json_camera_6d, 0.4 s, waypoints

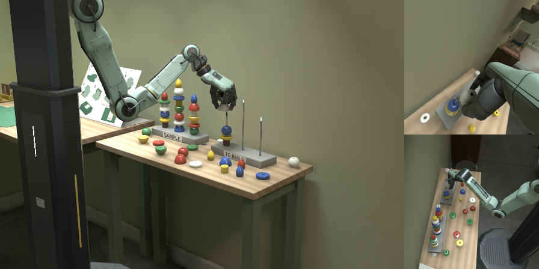R 93 -119 2243, 9 87 48, 91 13 -40, 27, tips 19 23 149, 20 84 150, 8 55 76, -13 51 67. Camera 738, 0 -96 -28
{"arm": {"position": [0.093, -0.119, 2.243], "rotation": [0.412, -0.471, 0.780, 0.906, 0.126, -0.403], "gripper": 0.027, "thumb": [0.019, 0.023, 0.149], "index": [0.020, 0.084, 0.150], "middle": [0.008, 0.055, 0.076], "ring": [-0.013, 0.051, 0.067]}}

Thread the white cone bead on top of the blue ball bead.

{"arm": {"position": [0.105, -0.119, 2.268], "rotation": [0.419, -0.457, 0.785, 0.906, 0.150, -0.396], "gripper": 0.012, "thumb": [0.022, 0.043, 0.145], "index": [0.023, 0.065, 0.145], "middle": [0.008, 0.054, 0.076], "ring": [-0.013, 0.051, 0.067]}}
